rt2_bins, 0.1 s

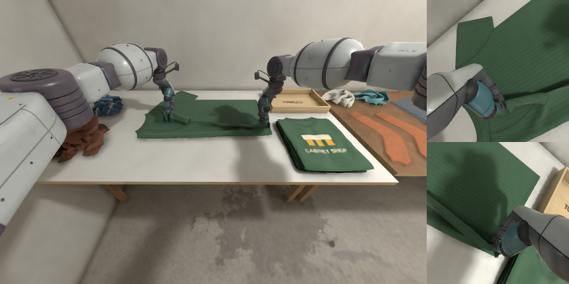R 840 -258 51, -64 0 -76, 76 1 -64, 0, tips 20 47 153, 30 62 155, 4 59 154. L 921 239 60, -64 0 -77, -77 0 64, 0, tips 22 -40 152, 30 -58 153, 6 -54 151. Base. Head 0 45. Camera 242 0 502, 71 0 -71, 0 -100 0

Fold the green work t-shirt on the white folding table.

0 126 128 127 128 128 128 255 128 128 128 128 128 128 128 128 128 127 128 126 128 128 128 255 128 128 128 128 128 128 128 128 128 128 128 128 128 128
